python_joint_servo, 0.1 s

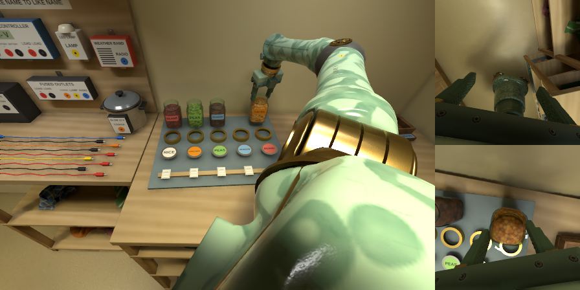R joints 8 91 -22 50 126 -78 16, 299 -789 153, 16 -12 -98, -60 -80 0, 65. L joints 62 -24 21 65 40 -164 66, 570 148 186, -3 0 -100, 0 -100 0, 110. Torso joints 400. Base. Head -59 45. Camera 87 -72 580, 36 -61 -70, -86 -51 0
right.servo_j([0.144, 1.587, -0.378, 0.868, 2.192, -1.356, 0.285])
right.gripper.move(0.065)
left.servo_j([1.086, -0.411, 0.365, 1.135, 0.696, -2.861, 1.149])
left.gripper.move(0.110)
torso.move(0.400)
base.move(0.000, 0.000, 0.000)
head.move(-1.035, 0.779)

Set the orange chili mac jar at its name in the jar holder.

right.servo_j([0.210, 1.788, -0.828, 0.954, 2.551, -1.155, 0.062])
right.gripper.move(0.054)
left.servo_j([1.085, -0.413, 0.365, 1.141, 0.704, -2.873, 1.156])
